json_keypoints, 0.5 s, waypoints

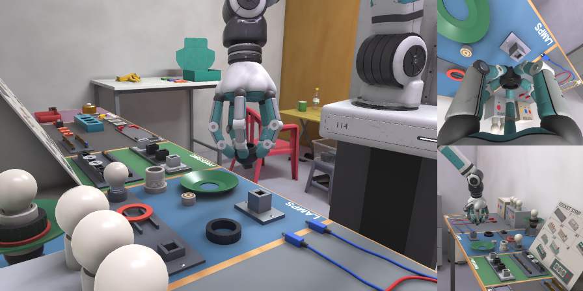R 469 -92 116, 20 22 -95, 41 86 29, 36, tips 0 -25 146, 24 -8 146, 16 22 146, -16 21 146, -24 -8 146. Camera 928 259 289, -71 -64 -28, -67 74 2
{"arm": {"points": [444.2, -118.0, 230.8, 457.1, -115.8, 108.3, 480.1, -67.3, 124.4], "thumb": [0.0, -24.6, 145.8], "index": [24.2, -7.8, 145.8], "middle": [16.1, 21.6, 146.1], "ring": [-15.7, 21.4, 145.9], "little": [-24.4, -7.9, 145.7]}}

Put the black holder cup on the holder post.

{"arm": {"points": [420.8, -109.9, 209.1, 453.3, -89.5, 93.6, 453.9, -50.8, 108.0], "thumb": [0.0, -9.8, 138.3], "index": [3.4, -1.1, 134.2], "middle": [2.6, 3.4, 134.6], "ring": [-2.1, 3.2, 134.4], "little": [-4.4, -1.0, 134.7]}}
